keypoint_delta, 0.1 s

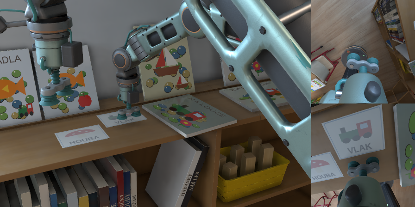R -81 520 1124, 1 100 0, 89 -1 45, 40. L -167 254 625, 0 100 0, 32 0 95, 40. Camera 551, 0 39 92, 100 0 0

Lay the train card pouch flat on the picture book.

R501502512 L500500500
